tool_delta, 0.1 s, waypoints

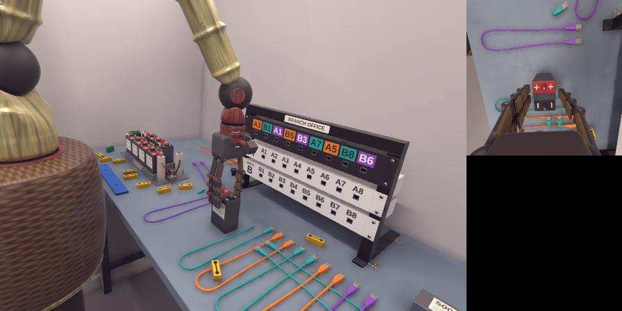R 11 345 650, 0 100 0, 79 0 62, 64. Base. Camera 440, 3 33 94, 100 -9 0

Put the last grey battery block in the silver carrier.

R500501500500500500469 B501500500
